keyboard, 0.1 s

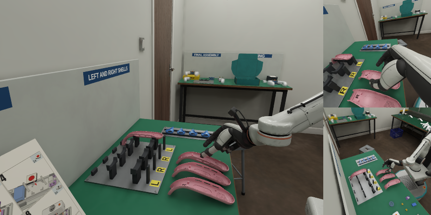R 181 390 736, -67 71 24, 31 -4 95, 37, tips 21 26 177, 21 107 178, 9 62 105, -14 57 94, -30 55 84. Base. Camera 476, 0 29 96, 100 -1 0

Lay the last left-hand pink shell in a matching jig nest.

> f3 x1
